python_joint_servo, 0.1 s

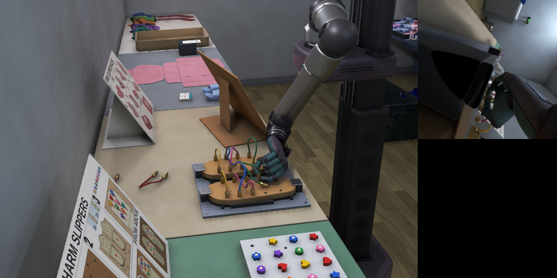R joints -74 91 -26 112 0 -91 -49, 374 345 44, 83 38 -41, -42 91 -3, 0, tips 17 35 105, 19 56 109, 6 45 62, -10 43 55, -22 42 51. Torso joints 826. Base. Camera 629 1441 689, -10 -90 -42, -99 13 -4
arm.servo_j([-1.290, 1.586, -0.449, 1.958, 0.002, -1.585, -0.852])
arm.gripper.move(0.000)
arm.move_thumb(0.017, 0.035, 0.105)
arm.move_index(0.019, 0.056, 0.109)
arm.move_middle(0.006, 0.045, 0.062)
arm.move_ring(-0.010, 0.043, 0.055)
arm.move_little(-0.022, 0.042, 0.051)
torso.move(0.826)
base.move(0.000, 0.000, 0.000)

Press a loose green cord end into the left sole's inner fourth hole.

arm.servo_j([-1.288, 1.593, -0.446, 1.954, 0.004, -1.585, -0.853])
arm.move_thumb(0.019, 0.051, 0.096)
arm.move_index(0.021, 0.041, 0.099)
arm.move_ring(-0.010, 0.044, 0.055)
